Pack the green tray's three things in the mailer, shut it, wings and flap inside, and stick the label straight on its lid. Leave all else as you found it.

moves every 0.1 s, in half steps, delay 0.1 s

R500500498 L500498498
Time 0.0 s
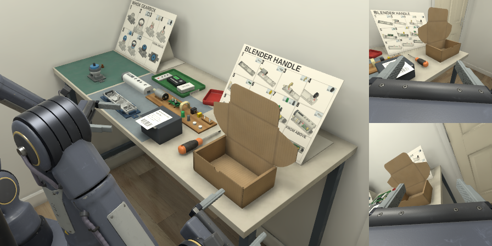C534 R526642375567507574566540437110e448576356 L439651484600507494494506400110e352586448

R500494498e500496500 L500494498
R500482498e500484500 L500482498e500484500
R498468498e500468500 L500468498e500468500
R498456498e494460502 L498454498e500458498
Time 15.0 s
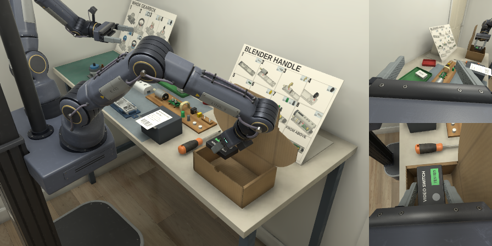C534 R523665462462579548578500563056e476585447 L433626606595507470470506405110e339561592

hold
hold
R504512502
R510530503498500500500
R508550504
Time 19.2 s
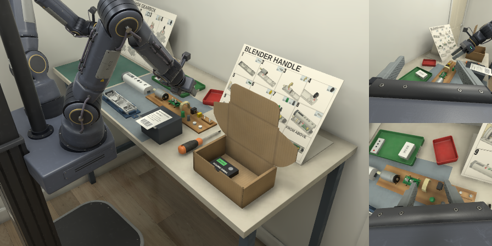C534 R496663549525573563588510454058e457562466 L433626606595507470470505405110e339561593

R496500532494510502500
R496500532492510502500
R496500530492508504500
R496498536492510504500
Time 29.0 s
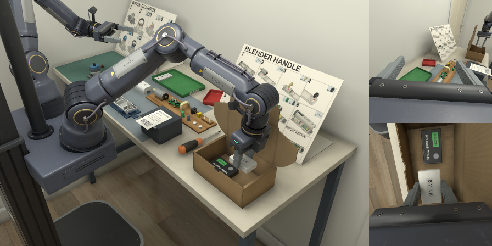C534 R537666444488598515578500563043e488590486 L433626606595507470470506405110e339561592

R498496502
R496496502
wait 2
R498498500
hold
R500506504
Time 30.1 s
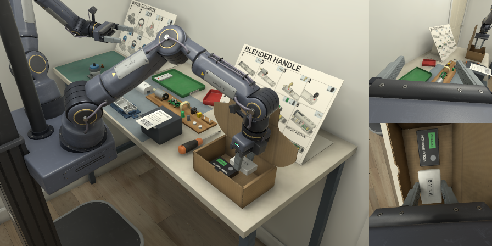C534 R538674447488598515578500563043e489594488 L433626606595507470470506405110e339561592

R498562498
R498552500
R498538500e508522508
R496526498
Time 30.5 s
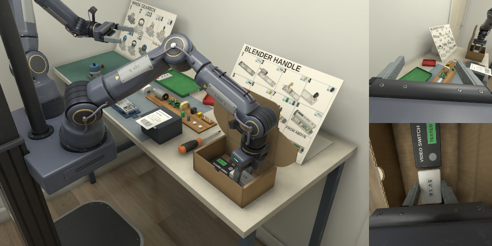C534 R538686447488598515578500563043e492599488 L433626606595507470470506405110e339561592

R498516498
R498510500500500500510
R498502500500500498506
hold
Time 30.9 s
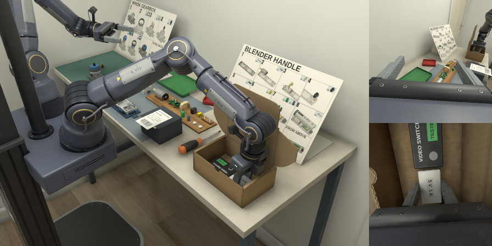C534 R538689447488598515578500563047e493601488 L433626606595507470470506405110e339561592

hold
hold
R498498500
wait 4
R498470500
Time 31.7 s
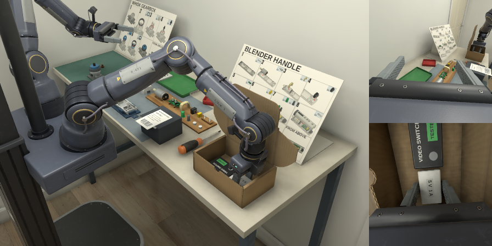C534 R538689447489598515578499563049e493601488 L433626606595507470470506405110e339561592

R498440500500500500540
R496412502500500502540
R486404505502500504540e476458503
R453424523512500507540e470452508
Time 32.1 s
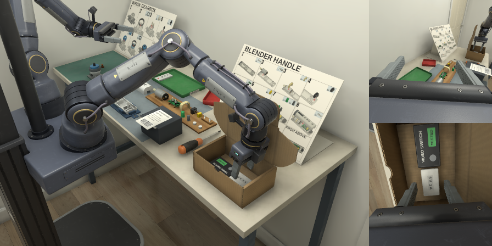C534 R537673447487598516578500563072e489593488 L433626606595507470470506405110e339561592

R418454543521502511528e465446512
R403478554527502513500e465450512
R401488560527502515500
R404496568527502515500
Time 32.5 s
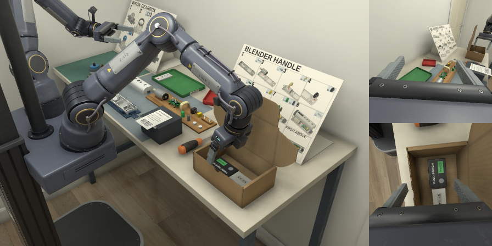C534 R518667458479592532579496561100e481581490 L433626606595507470470506405110e339561593

R410498571527502513500
R414496579527502511500e464464508
R421496585527502511500e465468510
R429494594527502509500e465470510
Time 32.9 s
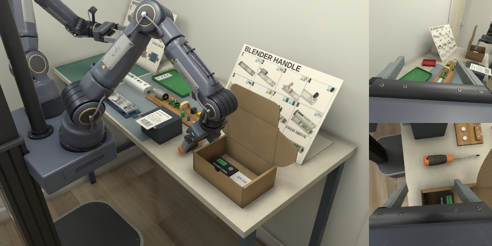C534 R500666474473582550581491559100e473573492 L433626606595507470470506405110e339561593

R441490597525502509500e465472512
R452488603520502507500e465474516
R464488604518502507500e467480518
R472486610518502507500e471484520
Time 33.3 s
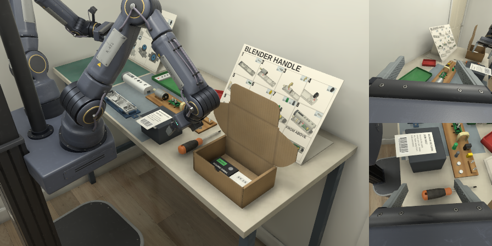C534 R490664496470572563582486556100e465567495 L433626606595507470470506405110e339561593

R478486609516502507500e473488522
R484486607512500505500e475490525
R486488607510500505500e480494529
R488490607508500506500e482498533
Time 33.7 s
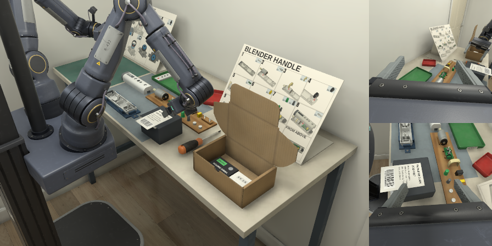C534 R486661520467564569583485554100e459565500 L433626606595507470470506405110e339561592

R488494605508500506500e484502537
R488496607506498506500e484506541
R486498603502498506500e484508543
R482502603500498506500e483510545
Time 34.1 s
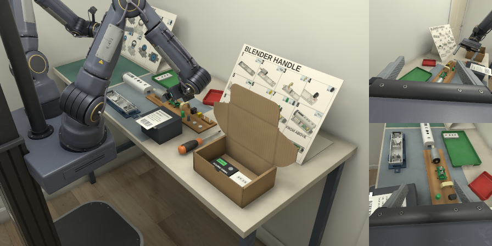C534 R484661544463560571583487554100e455566509 L433626606595507470470505405110e339561592

R480506603498498504500e483514549
R478508601496496504500e481516551
R476510602494496502500e479518551
R476512602492496502500e475520553
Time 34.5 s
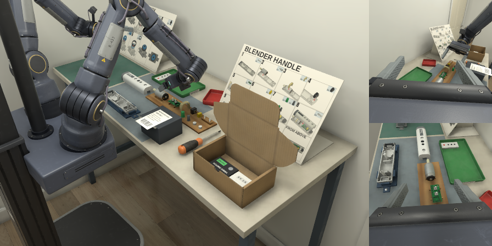C534 R479663566459561568582491557100e451569520 L433626606595507470470505405110e339561592

R476510602492496500500e473522554
R480508599490498499500e471524552
R482506601488498497500e469526554
R482504603488498497500e469530554
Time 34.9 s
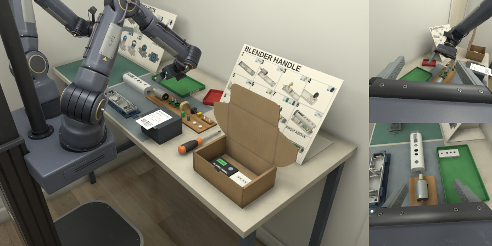C534 R474665589457566561580496560100e444574531 L433626606595507470470506405110e339561592

R484504603488498495500e473536552
R486506599488498495500e475542551
R488508601486498493500
R490512601488498493500
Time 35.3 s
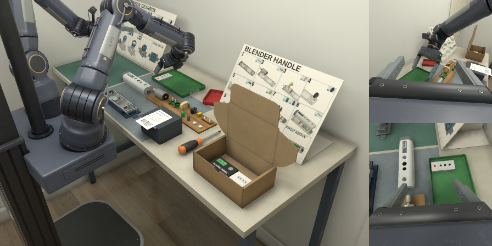C534 R471666612459574553579500562100e439583543 L433626606595507470470505405110e339561592

R491518595490498493500
R494530570492500494500
R496536544
R501524516
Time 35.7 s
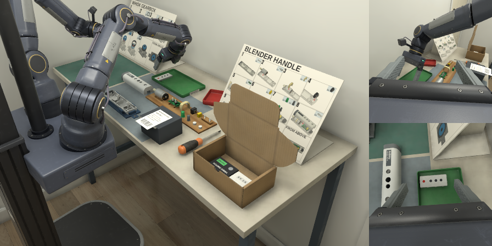C534 R469673628461579548578501562100e438595551 L433626607595507470470505405110e339561592

R502508502
hold
R502498496500500500500
hold
